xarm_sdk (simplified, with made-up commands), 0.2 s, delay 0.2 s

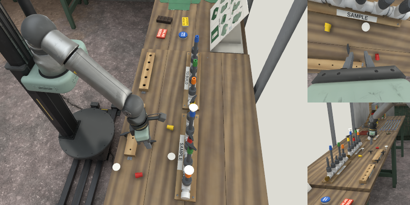R 570 -341 101, 18 -8 -98, 22 -97 12, 32. Camera 700 -746 959, -13 57 -81, 99 15 -5
arm.set_servo_cartesian([570.2, -340.5, 101.2, 172.8, -9.2, 14.1])
arm.set_gripper_position(247)

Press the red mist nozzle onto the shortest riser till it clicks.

arm.set_servo_cartesian([549.0, -414.6, 71.9, 176.5, 7.6, 16.0])
